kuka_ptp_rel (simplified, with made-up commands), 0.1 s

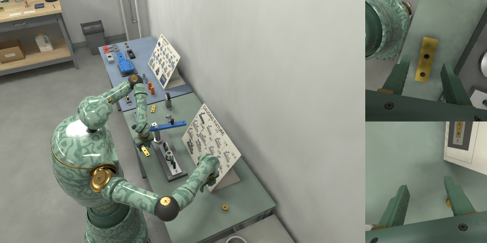R joints 117 54 -111 91 -111 101 -98, 530 -339 114, -1 0 -100, 98 21 -1, 52. L joints 116 18 -115 128 121 -87 50, 322 86 48, -4 15 -99, 99 16 -1, 46. Torso joints 281. Base. Camera 182 -898 1252, 26 65 -71, 92 -39 -2

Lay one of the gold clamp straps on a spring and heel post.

R: PTP_REL {A1 -1.63, A2 -0.88, A3 -0.34, A4 -5.18, A5 0.67, A6 -1.30, A7 -4.75}
L: PTP_REL {A1 -0.12, A2 -0.10, A3 -0.08, A4 -0.23, A5 0.10, A6 0.01, A7 -0.05}
